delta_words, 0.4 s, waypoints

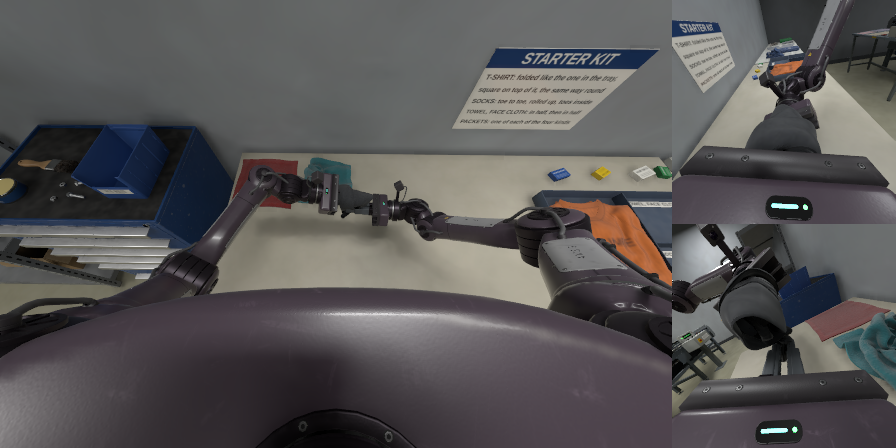R 45 627 375, -99 6 10, 12 36 93, 7. L 72 565 370, 97 24 1, -5 23 -97, 4. Base. Head 0 63. Camera 813, 0 89 45, 100 0 0

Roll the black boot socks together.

R up 1 near 3 cw 1 tipright 1 close 7 L right 3 up 3 near 3 tipnear 1 close 4 B500500500 E500500
